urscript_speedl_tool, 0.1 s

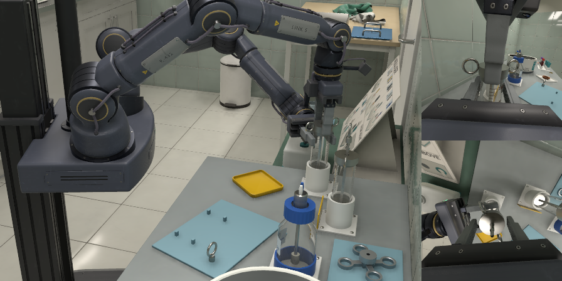R 279 502 1205, 0 100 0, 9 0 -100, 62. L 281 541 1198, 16 0 -99, -99 0 -16, 43. Base. Camera 1486, 0 41 91, 100 -1 0

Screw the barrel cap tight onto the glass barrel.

speedl(in_tool([0.000, 0.000, 0.000, 0.00, -0.02, 0.06]), a=5) # right
rq_move(161) # right
speedl(in_tool([0.000, 0.000, 0.000, 0.00, 0.00, 0.00]), a=5) # left
rq_move(184) # left
set_base([0.000, 0.000, 0.00])
